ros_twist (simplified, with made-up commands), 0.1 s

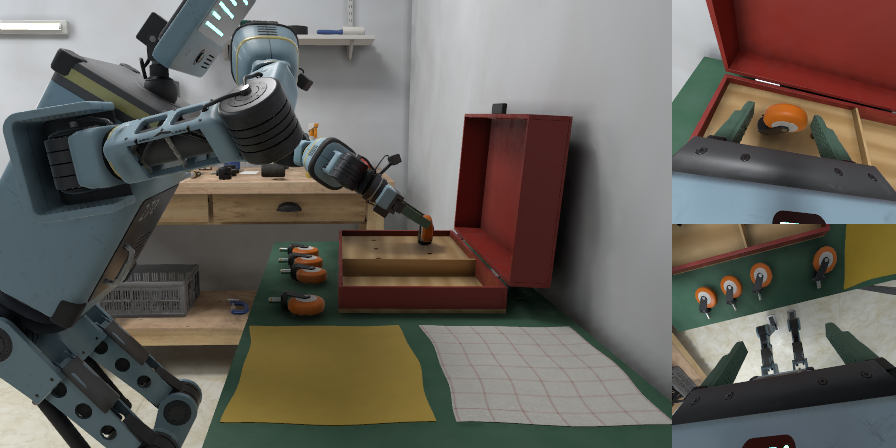R 352 -98 1073, 0 0 -100, 0 -100 0, 110. L 702 123 901, 84 -3 -55, -3 -100 1, 79. Base. Camera 471 -1185 1150, 2 98 -19, 100 -2 0

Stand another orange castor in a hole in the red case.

right_twist: {linear: {x: 0.000, y: 0.000, z: 0.000}, angular: {x: 0.00, y: 0.00, z: 0.00}}
right_gripper: {position: 0.110}
left_twist: {linear: {x: -0.130, y: -0.022, z: 0.081}, angular: {x: -0.03, y: 0.61, z: 0.00}}
left_gripper: {position: 0.079}
cmd_vel: {linear: {x: 0.000, y: 0.000}, angular: {z: 0.00}}
